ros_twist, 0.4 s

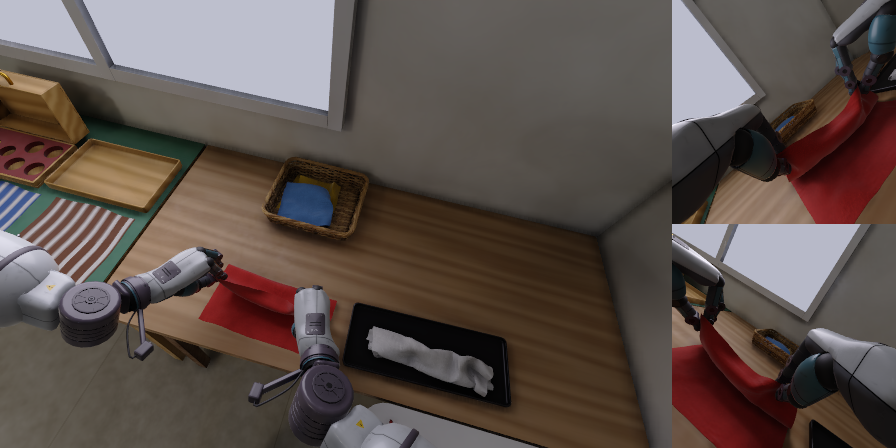R 674 -55 84, 37 25 -89, 80 40 45, 0, tips 20 47 154, 30 63 155, 5 60 154. L 644 166 77, 46 -5 -89, -86 22 -46, 0, tips 20 -51 154, 31 -63 155, 6 -61 154. Base. Camera 447 -191 777, 54 22 -81, 46 -89 7

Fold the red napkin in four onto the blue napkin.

right_twist: {linear: {x: -0.050, y: -0.006, z: -0.040}, angular: {x: 0.02, y: -0.15, z: -0.02}}
right_gripper: {position: 0.000}
right_thumb: {thumb_x: 0.000, thumb_y: 0.000, thumb_z: 0.000}
right_index: {index_x: 0.000, index_y: 0.000, index_z: 0.000}
right_middle: {middle_x: 0.000, middle_y: 0.000, middle_z: 0.000}
left_twist: {linear: {x: -0.043, y: -0.004, z: -0.031}, angular: {x: 0.02, y: -0.15, z: 0.00}}
left_gripper: {position: 0.001}
left_thumb: {thumb_x: 0.000, thumb_y: 0.000, thumb_z: 0.000}
left_index: {index_x: 0.000, index_y: 0.000, index_z: 0.000}
left_middle: {middle_x: 0.000, middle_y: 0.000, middle_z: 0.000}
cmd_vel: {linear: {x: 0.000, y: 0.000}, angular: {z: 0.000}}
